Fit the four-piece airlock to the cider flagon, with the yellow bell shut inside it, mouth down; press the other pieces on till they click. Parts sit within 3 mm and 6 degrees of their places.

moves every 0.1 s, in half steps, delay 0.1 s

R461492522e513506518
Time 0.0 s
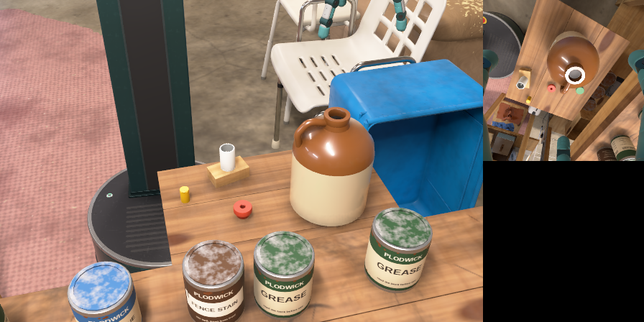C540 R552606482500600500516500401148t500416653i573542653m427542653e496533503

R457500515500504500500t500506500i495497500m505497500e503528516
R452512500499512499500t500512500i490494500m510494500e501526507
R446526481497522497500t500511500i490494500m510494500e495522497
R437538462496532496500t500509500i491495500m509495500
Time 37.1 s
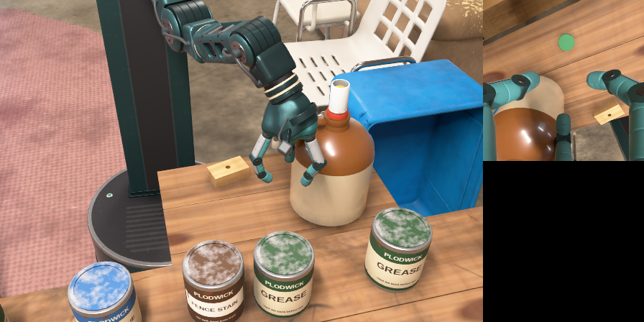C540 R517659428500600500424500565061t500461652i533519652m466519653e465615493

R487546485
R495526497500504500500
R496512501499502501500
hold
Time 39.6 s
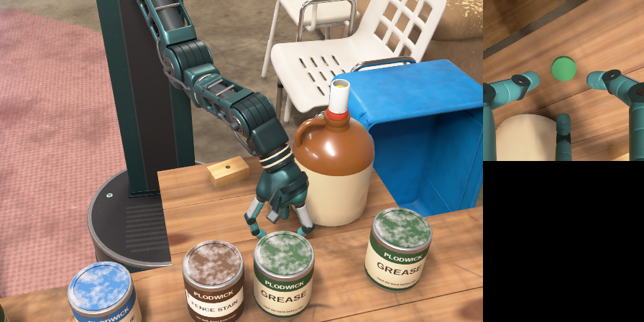C540 R516689425500600500427500568061t500461652i533519652m466519653e465638494

R496528501e521524500
R496514501
hold
hold
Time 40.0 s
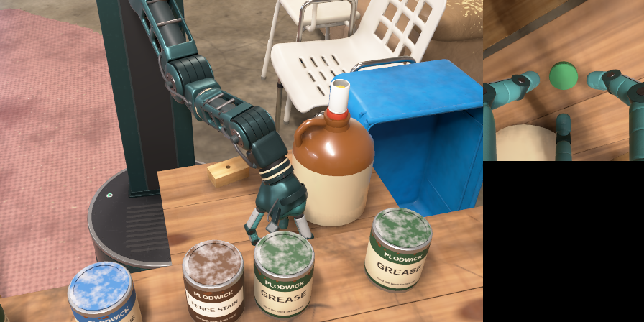C540 R516695425500600500427500568061t500461652i533519652m466519653e465645493

hold
hold
R497518503501500499500
R497534503
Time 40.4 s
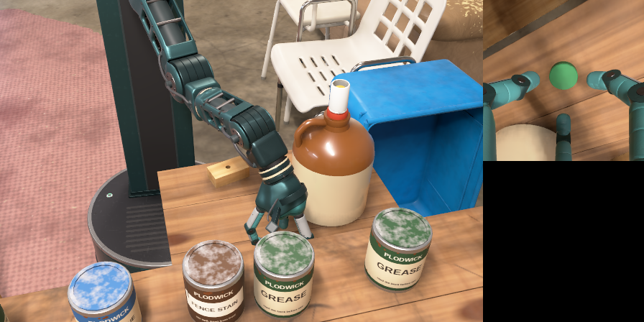C540 R516695425500600500427500568061t500461652i533519652m466519653e465645493

R496546504
R494546503
R496542504
R496532504
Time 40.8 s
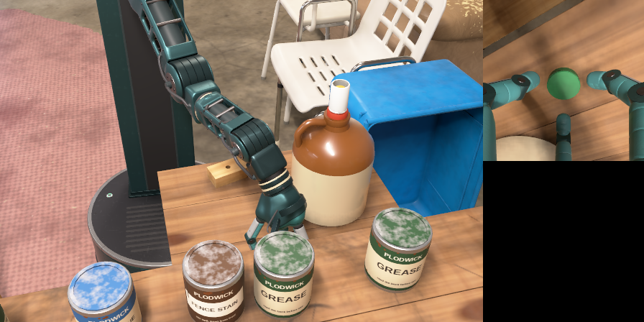C540 R516703426500600500427500568061t500461652i533519652m466519653e465645494

R496518504
hold
hold
R494504503t500503500i498499500m502499500
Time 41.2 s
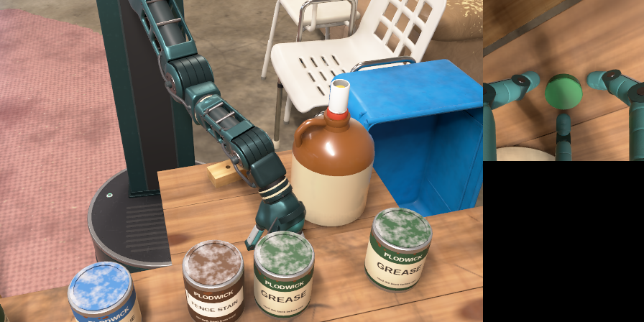C540 R516707426500600500427500568060t500461652i533519652m466519652e465645494

Rt500508500i493496500m507496500
Rt500512500i490494500m510494500
Rt500512500i490494500m510494500
Rt500505500i496498500m506497500
Rt500499500i501500500m504497500
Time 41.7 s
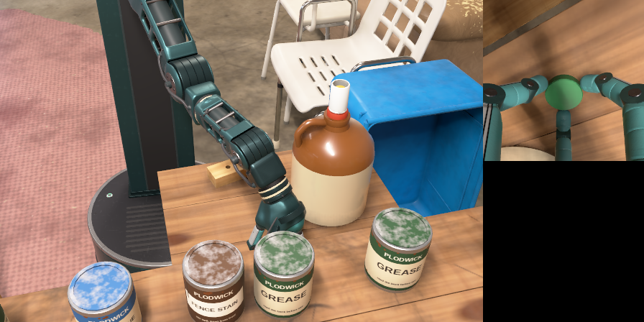C540 R516707426500600500427500568041t500473653i525514652m474515653e465645494

Rt500508497i490494496m510494496
Rt500517493i480488491m519489491
R494500503t500524489i472484484m526485485
R496486501t500522490i473484485
R499464501
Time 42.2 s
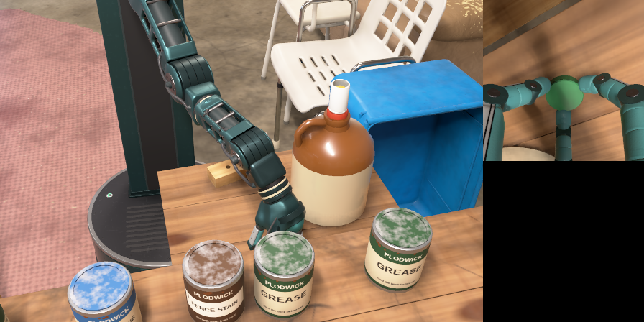C540 R516707426500600500427500568036t500475652i524514652m477513652e464646494

R503432506500496500500
R505412514500492500500
R507402520501490499500
R513402526503488500500
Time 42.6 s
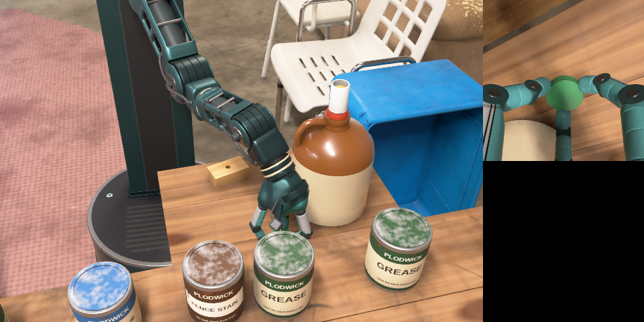C540 R517692427500600500424501565036t500475652i524514652m477513652e465645494

R518400529501484501500
R519400534500482500500
R518400535501482499500
R519402536503482500500
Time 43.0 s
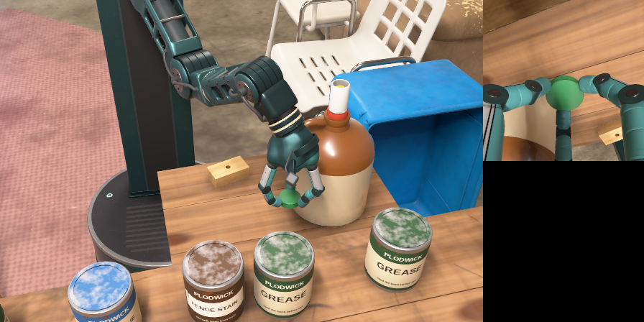C540 R522668435501600499416501555036t500475652i524514652m477513652e469641493

R522402537503482500500
R523404538503482500500
R525406540503482500500
R525408542501484499500
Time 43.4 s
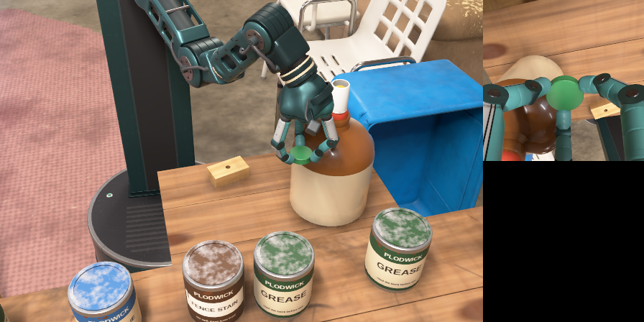C540 R527648442500600500410500543036t500475652i524514652m477513652e475631490

R526410544501484499500
R530412548503484500500
R537420556503484500500
R542432562501486499500
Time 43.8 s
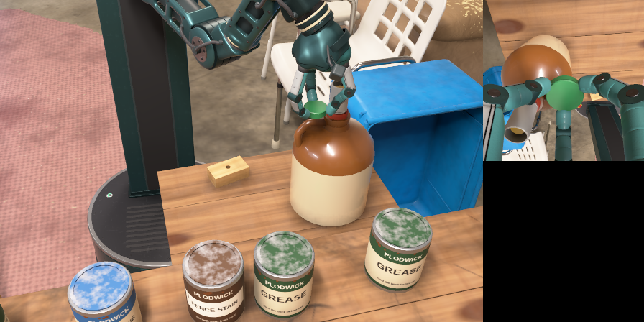C540 R533631451500600501406500534036t500475652i524514652m477513652e480622490

R545452565500486500500
R542472562500488500500
R533492549500490500500
R522502531500494500500
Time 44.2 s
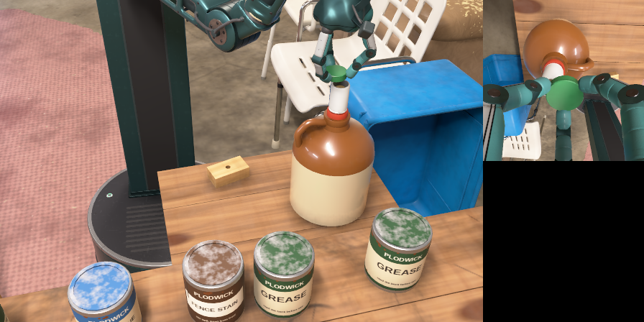C540 R544622465500600500403500524036t500475652i524514652m477513652e490615496

R508506515
R500504506i473484485m526486486
Rm526487486
Rm526487486
Rm526487486
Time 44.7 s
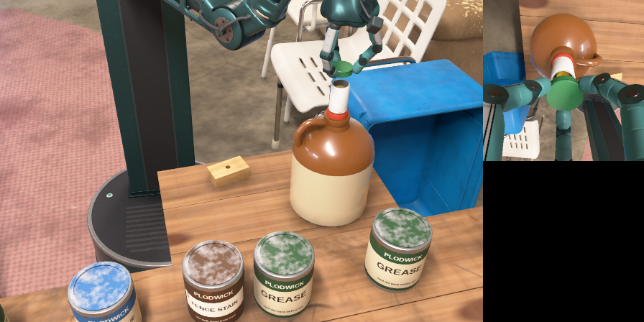C540 R545622467500600500403500523036t500475652i524514652m477513652e491615498

R497514500m526487486
R500526500t500520491m526487486
R500532500m526487486
R497532500m526487486
R496526501m526487486
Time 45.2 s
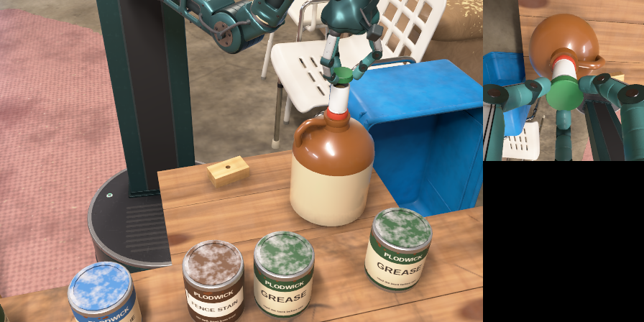C540 R546627467500600500403500523036t500475652i524514652m477513652e490619498

R496522501m526487486
R496516501m526487486
R496516501m526487486
R497514500m526487486
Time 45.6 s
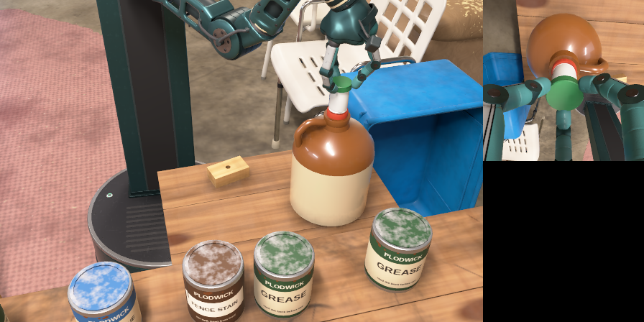C540 R546631467500600500403500523036t500475652i524514652m477513652e490622499

R497518500m526487486
R497524500m526487486
R497528500i474484485m526487486
Rm526487487
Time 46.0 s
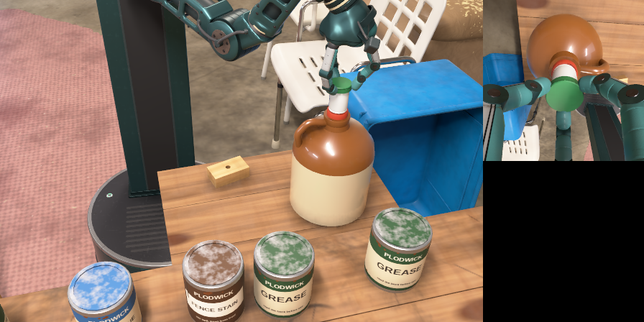C540 R546632467501600499403501523036t500475652i524514652m477513651e490623499

hold
hold
R496514498
R496506498
R497500500
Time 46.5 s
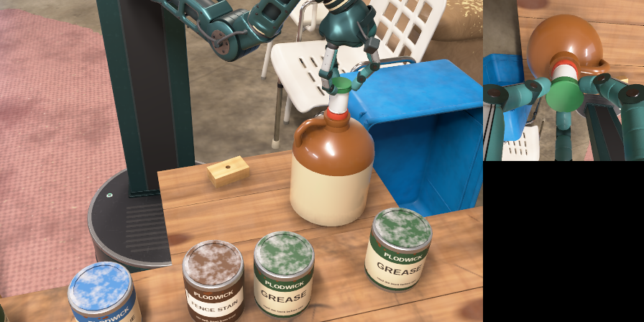C540 R546632467500600500403501523036t500475652i524514651m477513651e490622499

R497494500
R497494500i474485486m526485485
hold
hold
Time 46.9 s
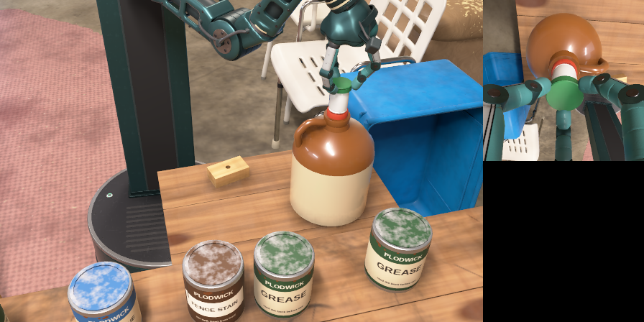C540 R546631467499600501403499523036t500475652i524514652m477514652e490622499

R494496500499498499500t500511496i486492494m514492494
Rt500499500i499500500m501500500
R497496500501498499500i501500500m499500500
R497498500501498499500t500499500i501501500m499501500
R496500501500496500500t500499499i501501499m499501499
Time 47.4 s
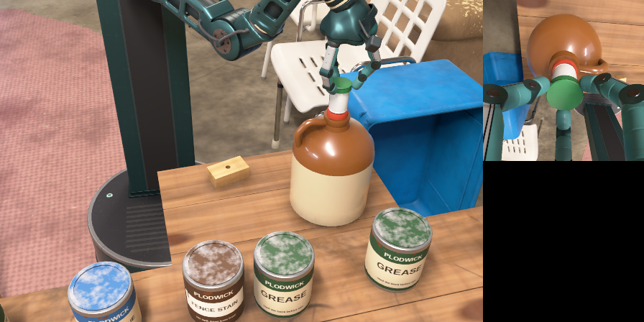C540 R546631467500600500402500521041t500474652i526515652m474515653e490621499

Rt500497499i502501499m499501499
R496502501501498499500t500491500i507504500m493504500
R494500500501498499500t500485501i512507501m489507501
R494486500t500487501i509505501
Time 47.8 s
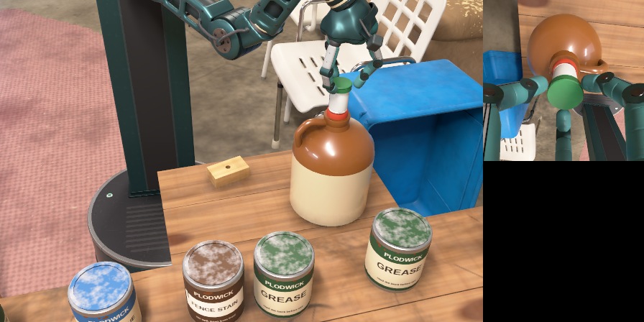C540 R546631467500600500402500519051t500467652i530517652m470517652e490621498

R496470498m494503500
R495454491i502501500
R491444478500502500500
R489444467500504500500
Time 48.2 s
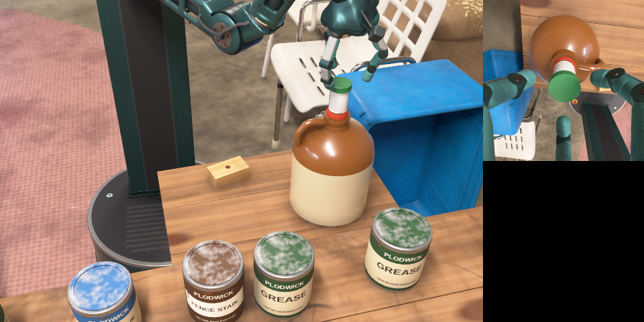C540 R546623465500600500402500519070t500457652i537521653m463522653e490613496

R488452460501506499500
R489466464501506499500
R491478475
R493492490
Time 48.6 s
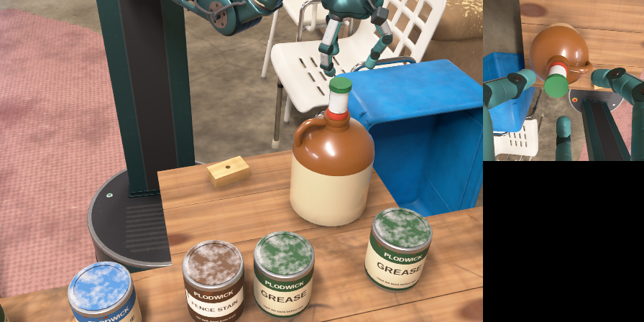C540 R544614458500600501403500522070t500457652i537522653m462522653e489603492

hold
hold
hold
hold
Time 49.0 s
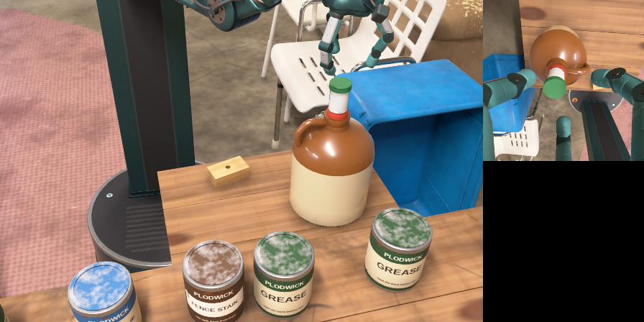C540 R544613457500600501403500522070t500457652i537522653m462522653e489602492

hold
hold
hold
hold
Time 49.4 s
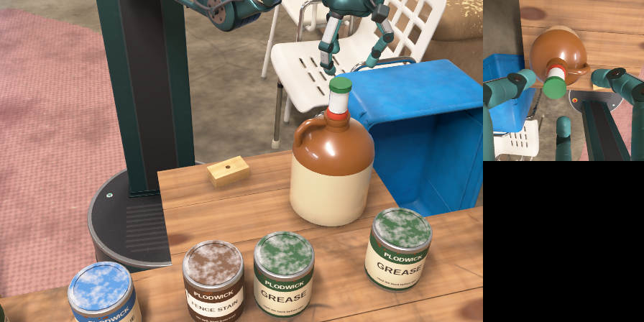C540 R544613457500600500403500522070t500457652i537522653m462522653e489602492

hold
hold
hold
hold
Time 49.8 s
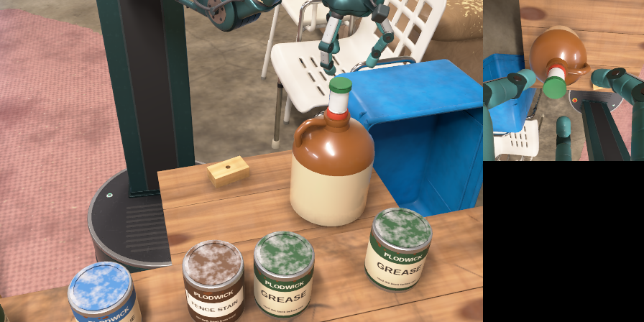C540 R544613457500600500403500522070t500457652i537522653m462522653e489602492

done
